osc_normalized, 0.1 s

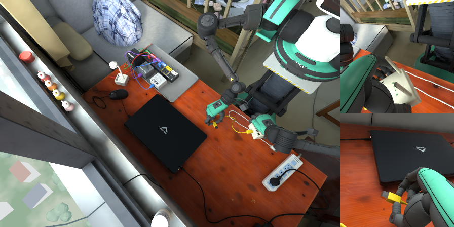R 522 -109 50, 19 32 -93, 84 -54 -1, 3, tips 16 34 106, 18 59 109, 7 45 62, -10 43 56, -23 42 50. L 426 66 140, -13 12 -98, 60 80 1, 63, tips 15 -8 124, 21 -86 125, 4 -86 125, -12 -85 122, -27 -85 110. Base. Camera 878 -27 878, -26 -31 -91, -71 70 -3

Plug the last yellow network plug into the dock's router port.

[-0.007, -0.012, 0.023, -0.002, 0.000, 0.105, 1.00, 0.000, 0.000, 0.000, 0.000, 0.000, 0.000, 0.000, 0.000, 0.000, 0.000, 0.000, 0.000, 0.000, 0.000, 0.000, 0.006, -0.011, 0.014, -0.009, -0.002, 0.018, 0.00, 0.000, 0.000, 0.000, 0.000, 0.000, 0.000, 0.000, 0.000, 0.000, 0.000, 0.000, 0.000, 0.000, 0.000, 0.000, 0.000, 0.000, 0.000]
